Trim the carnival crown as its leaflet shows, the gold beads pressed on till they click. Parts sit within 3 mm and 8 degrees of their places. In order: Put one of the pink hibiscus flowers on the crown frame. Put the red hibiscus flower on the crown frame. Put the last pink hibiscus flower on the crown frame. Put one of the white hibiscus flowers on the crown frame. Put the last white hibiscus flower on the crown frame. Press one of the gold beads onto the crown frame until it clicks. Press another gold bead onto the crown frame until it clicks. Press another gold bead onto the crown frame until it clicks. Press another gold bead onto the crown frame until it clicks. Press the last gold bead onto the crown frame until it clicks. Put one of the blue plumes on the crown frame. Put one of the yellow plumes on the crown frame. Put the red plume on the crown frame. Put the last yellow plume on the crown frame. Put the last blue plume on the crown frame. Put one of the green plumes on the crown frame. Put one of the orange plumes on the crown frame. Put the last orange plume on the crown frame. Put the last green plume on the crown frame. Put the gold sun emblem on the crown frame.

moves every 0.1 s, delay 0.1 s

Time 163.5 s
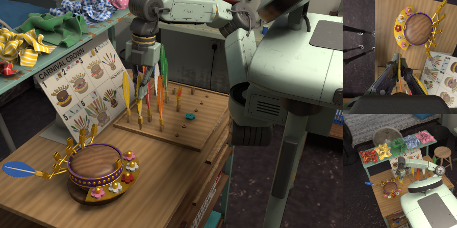C533 R476639489491599493405493530001e547607549

R458495462501500500500e438495482
R455496465502501500500e434501479
R453499469503502499500e438501474
R449501472503502498500e446496467
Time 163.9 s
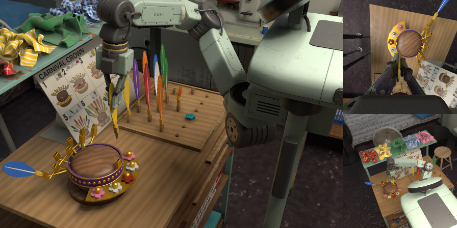C533 R458637474493600495405494531001e521605539

R446502477503503498500e450497463
R446503481504504498500e449507463
R445505484504504497500e450510460
R444508486504504497500e456507456
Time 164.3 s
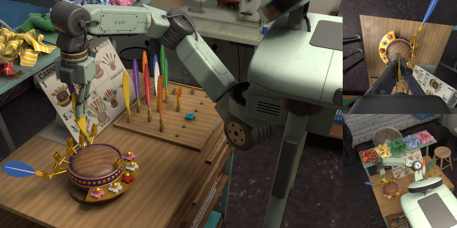C533 R436638465498600501406498535001e499607523

R447508490505504497500e464506456
R452508493505504498500e468508457
R462509497504504499500e476508465
R473509500503503499500
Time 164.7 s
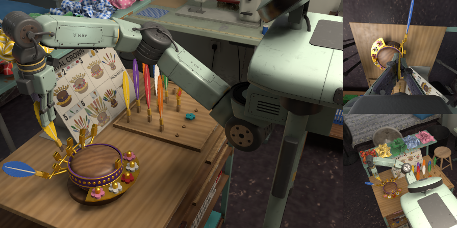C533 R417641461503600507408500540001e485610505

R485505502
R493502502
R498501502
hold
